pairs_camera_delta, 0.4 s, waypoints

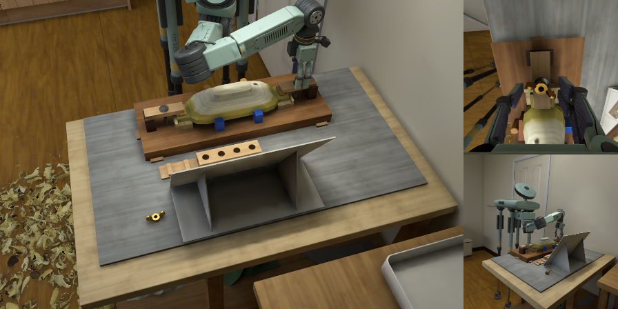R 219 -256 1474, -1 63 78, 22 76 -61, 64. Base. Camera 1120, 1 -63 -78

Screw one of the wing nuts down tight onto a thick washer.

position x=-1 y=+0 z=+0 rotation rx=+0.5 ry=-26.9 rz=-33.2 grip=-50 | base forward=+0 left=+0 turn_left=+0.0
